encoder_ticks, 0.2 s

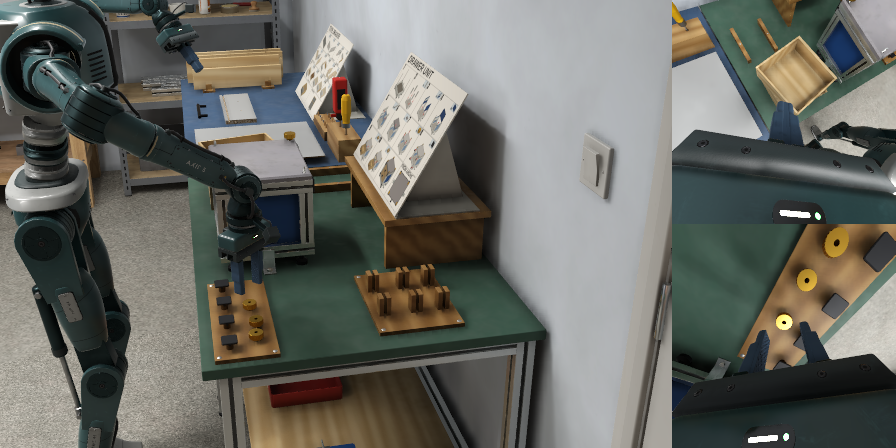R joints 87 72 -120 87 91 -56 60, 406 -476 890, 0 0 -100, -71 -71 0, 44. L joints 75 108 -72 134 107 -51 -17, 356 322 1147, 49 -42 -76, -65 -76 1, 0. Torso joints 506. Base. Camera 318 -1897 1641, 17 90 -41, 98 -19 -2
3033,2871,678,3037,3081,1405,2726,44,2899,3271,1231,3575,3266,1473,1853,0,506,0,0,2048

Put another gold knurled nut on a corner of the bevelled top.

3009,2858,676,3019,3085,1430,2724,44,2899,3271,1231,3575,3266,1473,1853,1,506,0,0,2048
